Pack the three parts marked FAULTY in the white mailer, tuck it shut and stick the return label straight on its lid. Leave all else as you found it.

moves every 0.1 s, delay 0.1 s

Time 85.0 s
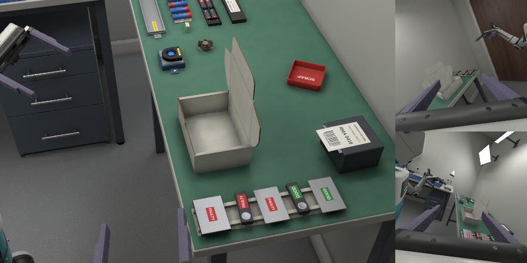C546 R477699389494513599597478508128e435750320 L412713506586512450449531420128e326774536

hold
R500498500 L500498500
R500494500e500494500 L500494500e500494500
R500488500e500488500 L500488500e500488499
R500483500e499483500 L500483500e500483499
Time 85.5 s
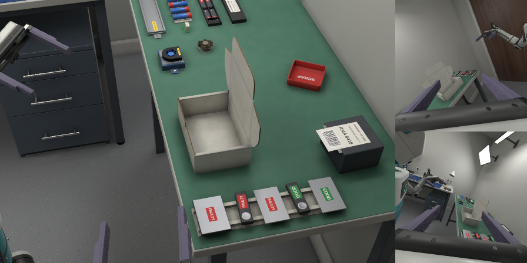C546 R477697389494513599597478508128e435749320 L412710506586512450449531420128e326773537

R500479500e500479500 L500479500e500479501
R500474500e502476500 L500474500e501475504
R500475500e502476500 L500475500e501476503
R500479500e500479500 L500479500e500479500
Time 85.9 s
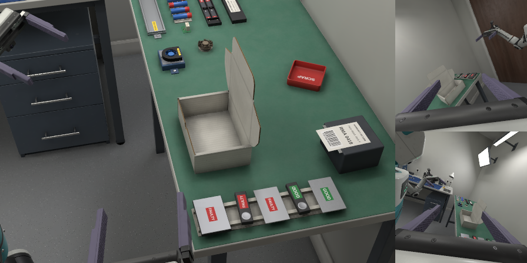C546 R477687389494513599597478508128e435739320 L412700506586512450449531420128e327763537

R500481500e499481500 L500480500e500481499
R500480500e499480500 L500480500e500480499
R500480500e500480500 L500480500e500480499
R500480500e500480500 L500480500e500480500
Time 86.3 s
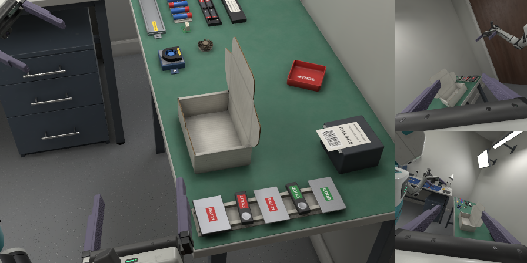C546 R477678389494513599597478508128e435730320 L412691506586512450449531420128e327754538

R500480500e500480500 L500480500e500480500
R500480500e500480500 L500480500e500480500
R500480500e500481500 L500481500e500481499
R500480500e500480500 L500480500e500481500
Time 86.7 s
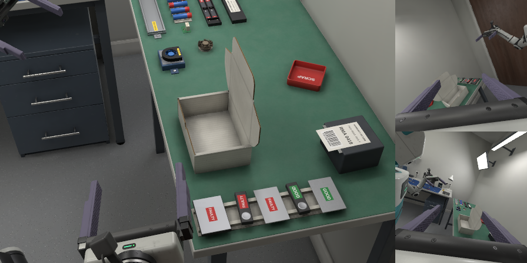C546 R477669389494513599597478508128e435721320 L412682506586512450449531420128e327745538

R500481500e500481500 L500480500e500480500
R500481500e500481500 L500481500e499481500
R500481500e500481500 L500482500e499482499
R500483500e499482500 L500483500e499483498
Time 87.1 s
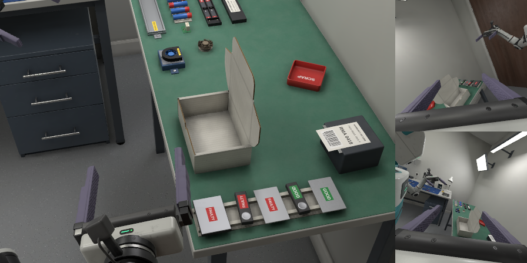C546 R477660389494513599597478508128e435712320 L412673506586512450449531420128e327736538

R500487500e497486501 L500487500e498486495
R500493500e498492501 L500493500e499492496
hold
hold
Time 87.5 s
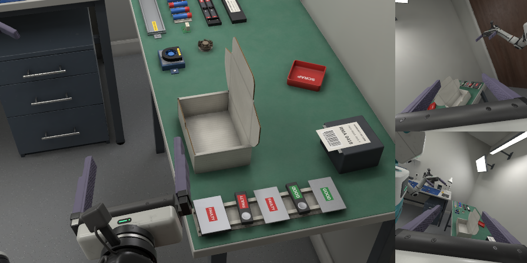C546 R477655389494513599597478508128e435706320 L412668506586512449449531420128e326730536

hold
hold
B503500499
B515500497
B531500494
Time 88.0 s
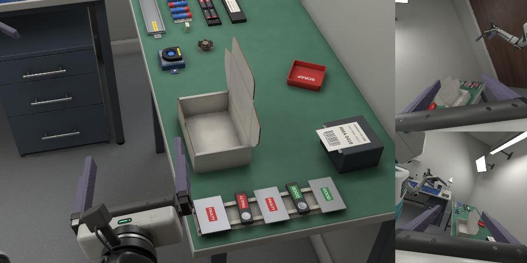C546 R477655389494513599597478508128e435706320 L412668506586511449449531420128e327730536

B544500491
B550499490
B549499491
B541500492
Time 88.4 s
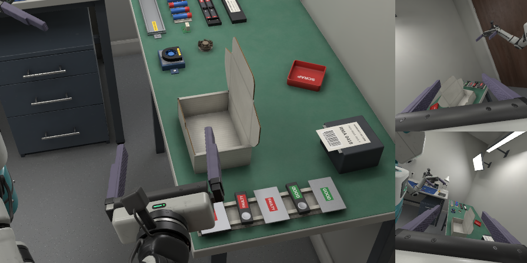C546 R491655396497513599597478506128e447706328 L429669515584512448447531421128e344730547

B527500494
B511500496
B504500490
B508500474
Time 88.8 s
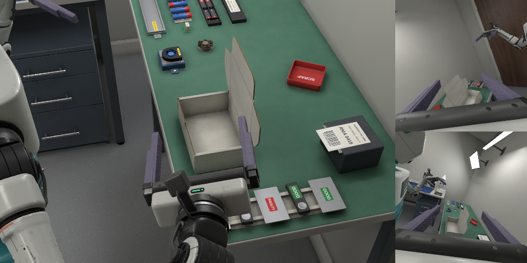C546 R502655401498513599598479504128e456706334 L442669521583512446445531422128e357730555

R501500499 L502500500 B517499456
B523499445
R501501499 B524499442
B522499447
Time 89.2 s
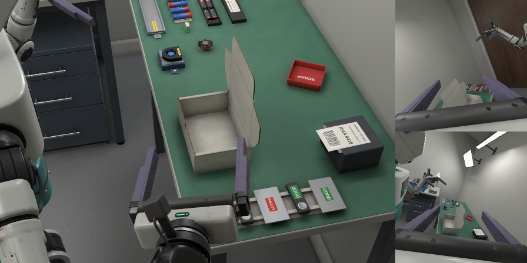C546 R501655389511513599597478492128e448706328 L457668516576512436436531430128e376730559

B518499458
B511500475
R500500501
R499499502 L497499501
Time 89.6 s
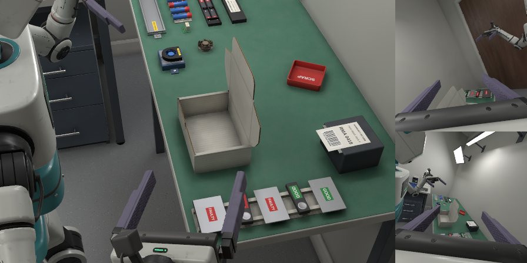C546 R501655377523513596596479480128e440706323 L473668508567512427427531439128e399730562

hold
hold
hold
hold
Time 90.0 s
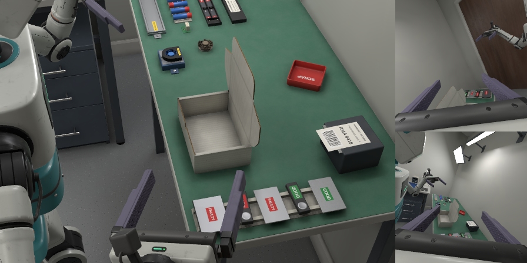C546 R500655377523513596596478480128e440706323 L472668508567512427428531438128e398730562

R501503504501501501500 L503504503501499502460
R503509510503502501500 L507509507502499504460
R507517518507504503500 L513517513504498508460
R511524526509505505500 L518524519507496512500
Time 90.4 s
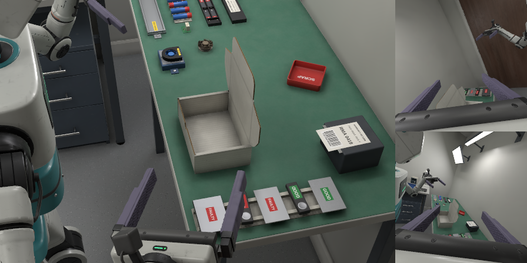C546 R501657379525511596595480478128e439709324 L474670510567515428427530438128e398729563

R515531533510506507500 L521530525509495515460
R517534538510506508500 L523534529509495516460
R519535540509506510500 L522534530509494517460
R521536539507506511500 L519533530510494517466e508479511
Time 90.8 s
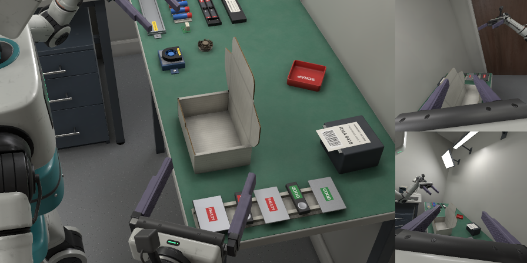C546 R507670394532499595594493468128e432723331 L483683520566537435425522437064e398721569

R522536539505505512500 L518533532510494517500e512481508
R523536540503504514500 L518534534510494517500
R524535540500503515500 L517534537511494518500
R524534540498503515500 L515533538511494520500
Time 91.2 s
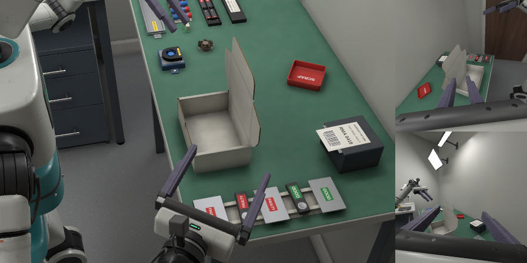C546 R517686412540498592591514461128e429728335 L492698534557563448427511433030e403712574

R523533538496502515500e525473485 L513530537511493519500e518473505
R521531535495501516500 L511527535510494517500e514471505
R518528531494502515500 L507519527508495513500e511477503
R515525527492502514500 L504512517505497508500e508486501
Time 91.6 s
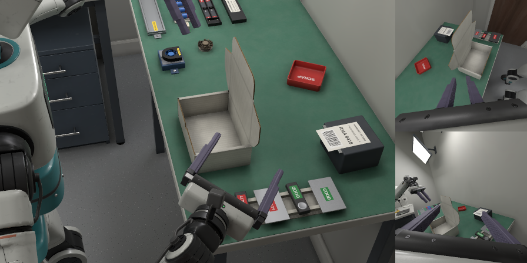C546 R526700429540511591585533458128e440718330 L498712551539585464431502428030e411700576

R512523522491501513500 L502505508503498504500
R510521518491501512500
R509522517490502513500 L500500499
R507523517488503514500
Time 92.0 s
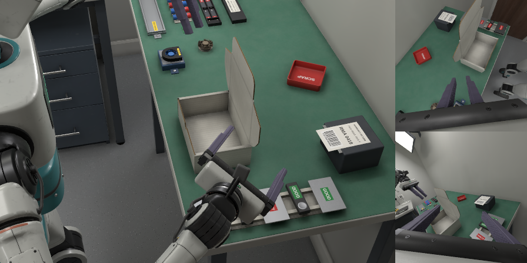C546 R531710440538530588577544453128e454706329 L499715555533589470433500426030e413696576

R503524516485504514500
R498526514483505514500
R493527509482507513500
R488527504480508512500
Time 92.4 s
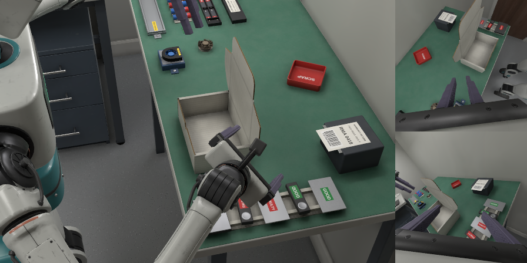C546 R533721448533555577564547439128e467706339 L499715555533589470433500426030e413696576

R481527497479510510500
R476526492479512506500
R472525486480513503500
R469524483481514501500
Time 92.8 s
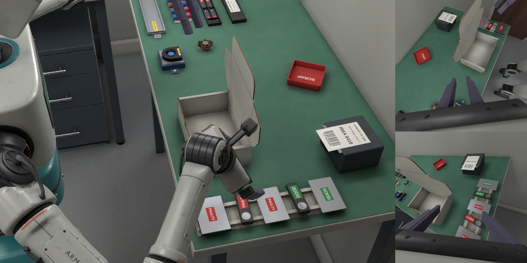C546 R525733447533580550546532418128e476706348 L499715555533589470433500426030e413696576

R468522481482514499500
R470518480484513498500
R477513484488510498500e508502515
R484508489492507498500e508496510
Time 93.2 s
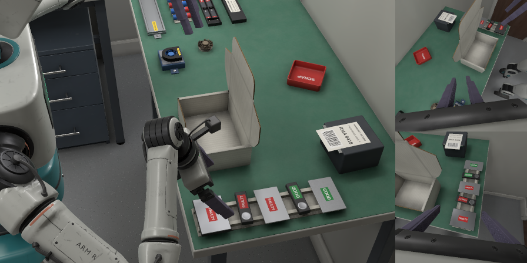C546 R511742439542589519528508404128e480708355 L499715555533589470433500426030e413696576

R492504495e504497505
Re501498501
hold
hold
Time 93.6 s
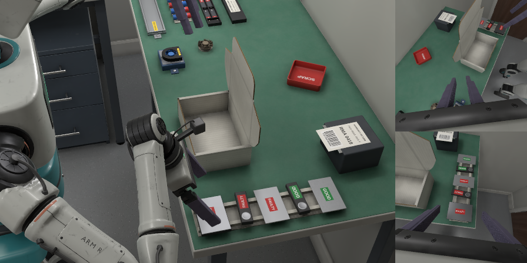C546 R507745436545589510522500402128e482707358 L499715555533589470433500426030e413696576

R501510500
R503520501500501500500
R505527501
R505531502500501500500
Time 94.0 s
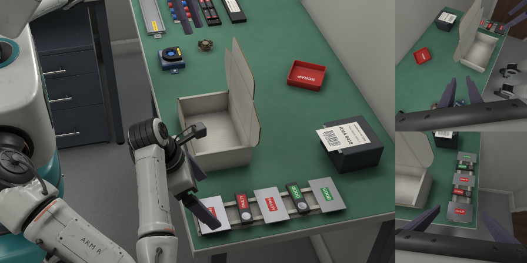C546 R508749436545589510521500402128e481709357 L499715555534589470433500426030e413696576

R505527501
R503519501500500500500
R502509500
hold
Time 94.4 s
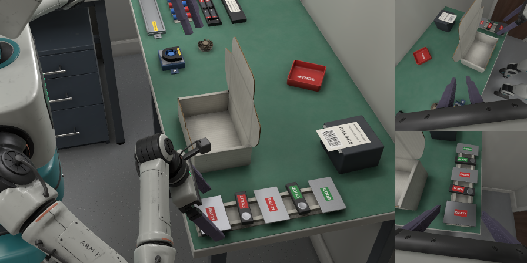C546 R510761437545589509520500402128e479713357 L499715555533589470433500426030e413696576

R500500500
R500500500500500500460
R500500500500500500460
R500500500500500500460
hold
R500500500500500500460
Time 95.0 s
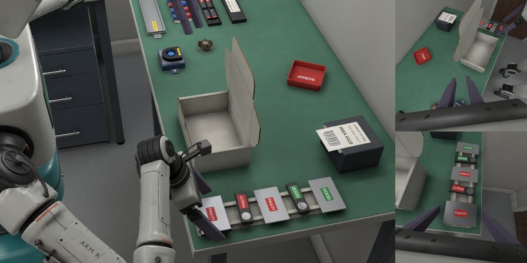C546 R510761437545589509520500402120e478713357 L499715555534589470433500426030e413696576

hold
hold
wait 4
R500491500
R500481501
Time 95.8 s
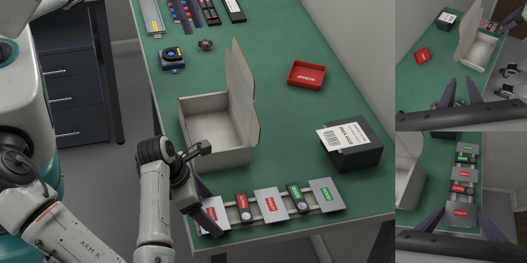C546 R510761437545589509520500402099e478713357 L499715555534589470433500426030e413696576

R500471503
R501465506
R503468517e520481521
R505474529e525474530
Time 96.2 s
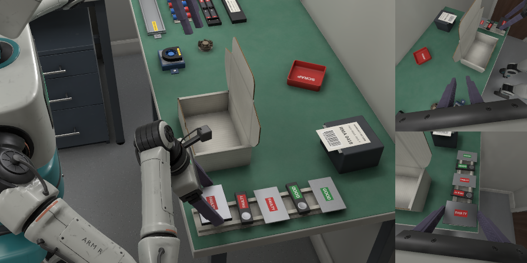C546 R510749438545589509520500402099e482710360 L499715555533589470433500426030e413696576

R507480539500499500500e525471536
R506486544e520477542
R503492547e515482545
R499496548501499500500e511483544
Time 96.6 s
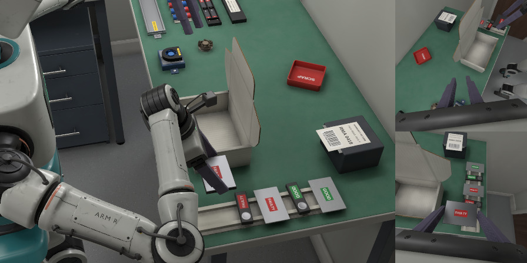C546 R513740454544589509521499402099e493698376 L499715555533589470433500426030e413696576

R496499548e506489545
R494501548
R493502549
R493502549
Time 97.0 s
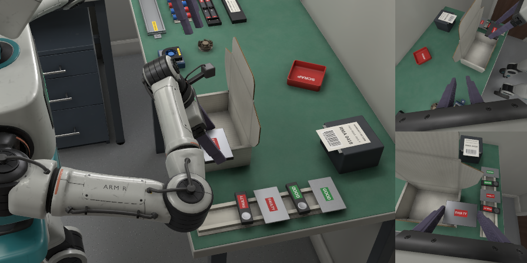C546 R511740476544589509521500402099e496693397 L499715555533589470433500426030e413696576

R494502547
R494502543
R496502532
R498501520
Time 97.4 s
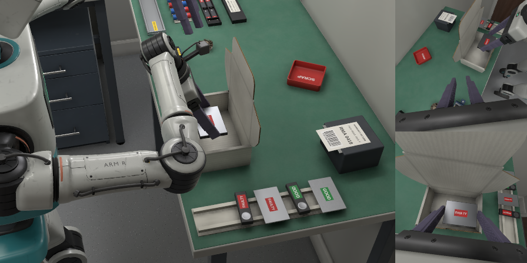C546 R509741497544589509521500402099e492692417 L499715555533589470433500426030e413696576

R499500509
hold
hold
hold
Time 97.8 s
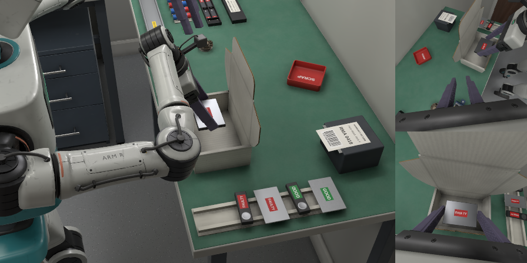C546 R508741502544589510522500402099e490692422 L499715555533589470433500426030e413696576

R500508500
R501517500
R502527500
R502533500
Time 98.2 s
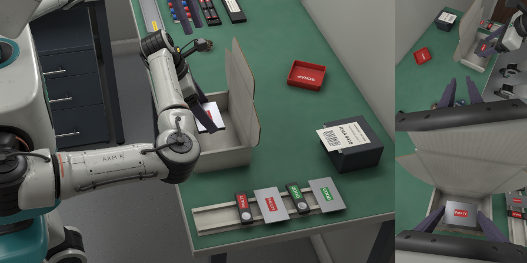C546 R508745502544589510522500402099e490694422 L499715555534589470433500426030e413696576

R502533500
R501529501
R500522500
R500516500500499500513
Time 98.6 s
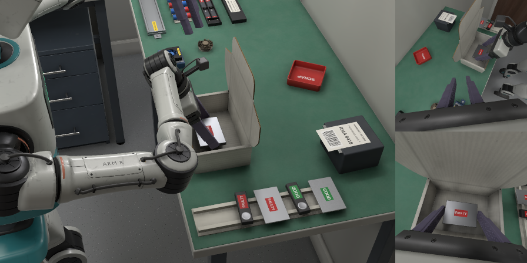C546 R509759502544589510521500402099e488701421 L499715555533589470433500426030e413696576

R500508500
hold
hold
hold
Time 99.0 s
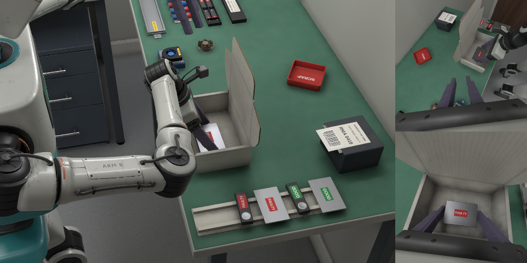C546 R509764502544589510522500403099e488703420 L499715555533589470433500426030e413696576

hold
hold
hold
R500489500
R499477500
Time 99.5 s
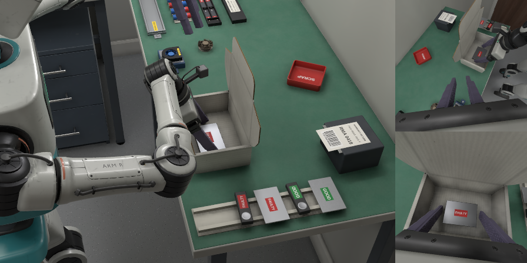C546 R509763502544589510522500403112e488703420 L499715555533589470433500426030e413696576

R498464499
R498457497500501500516
R501461490
R505471480500500499500
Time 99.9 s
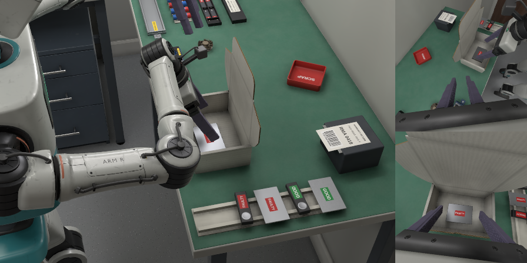C546 R508747501544589510522501402112e490696421 L499715555534589470433500426030e413696576

R510483467
R513492458500500499500
R515497453500500498500
R515499453
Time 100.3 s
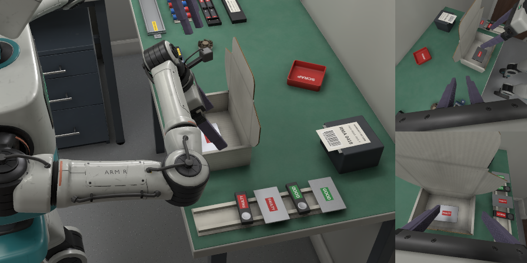C546 R513740485546588511522501402128e494693408 L499715555534589470433500426030e413696576

R515499453499500499500
R514499453499501499500
R514501453500502499500
R513505453500503499500
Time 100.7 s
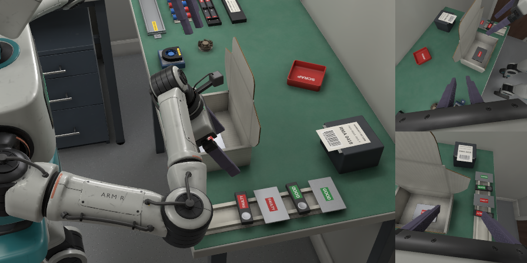C546 R519739464548587511522500402128e496693386 L499715555534589469433500426030e413696576

R511509454500504499500
R509512458500505500500
R507510469499504500500
R504507481499502500500
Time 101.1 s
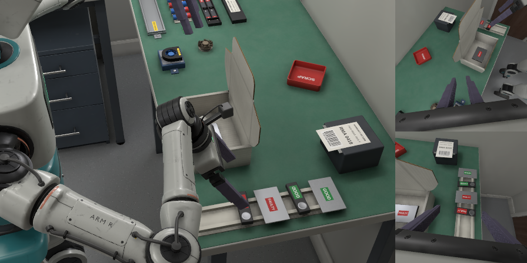C546 R524743445549587509516501401128e491694366 L499715555534589470433500426030e413696576

R502504491
R501501498500501500500
hold
hold
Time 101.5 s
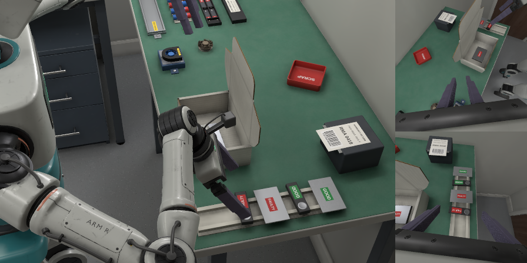C546 R525745441550586508514500401128e489694362 L499715555533589470433500426030e413696576

R502509500
R504519501
R506528502
R507532502
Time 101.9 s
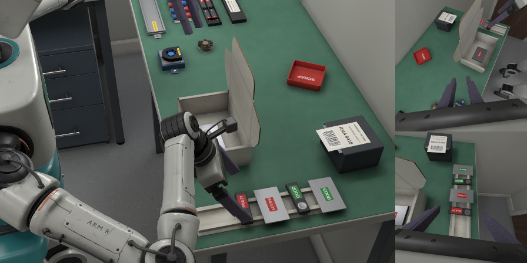C546 R526750442550586507514500401128e488696362 L499715555534589470433500426030e413696576

R506527501
R504519500
R502510500500499500500
hold
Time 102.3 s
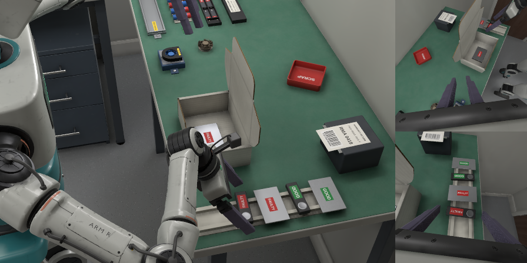C546 R528761442550587507514500401128e487701362 L499715555534589470433500426030e413696576

hold
R500500500500500500460
R500500500500500500460
R500500500500500500460
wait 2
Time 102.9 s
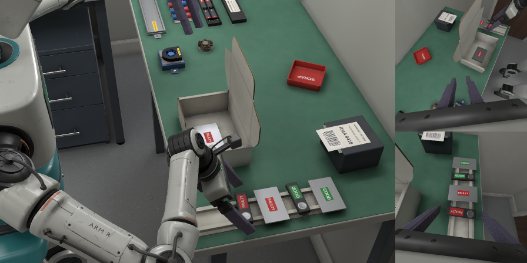C546 R528761442549587508515500401116e487701362 L499715555533589470433500426030e413696576

R500500500500500500465
hold
hold
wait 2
R500491500
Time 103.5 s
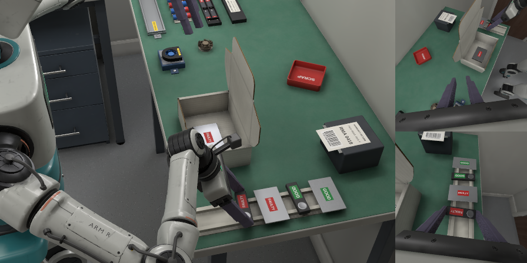C546 R528761442549587508515500401089e487701362 L499715555534589470433500426030e413696576

R500481500
R499472501e505486502
R498466505e507484505
R494468515500499500500e509488514
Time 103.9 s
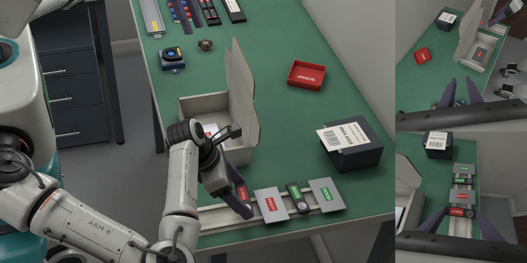C546 R528752443550586508515500401089e488698362 L499715555533589470433500426030e413696576

R489474525500498500500e511491524
R486480534500497500500
R485485540500497500500
R487492544500498500500
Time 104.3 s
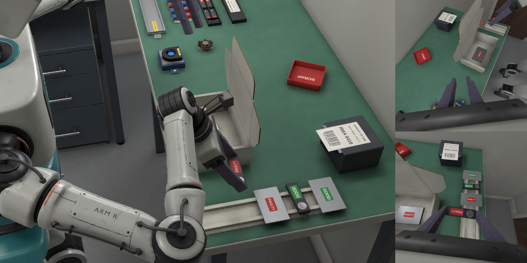C546 R523741455549587509518500402089e493694372 L499715555533589470433500426030e413696576

R490498547
R492501547
R494502547
R494502547
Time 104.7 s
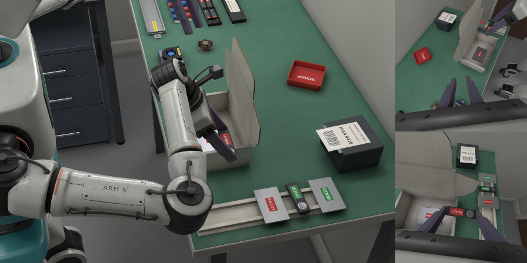C546 R519740476549587509519500402089e496694393 L499715555533589470433500426030e413696576

R494502548
R495502546501499499500
R495502542
R496502532
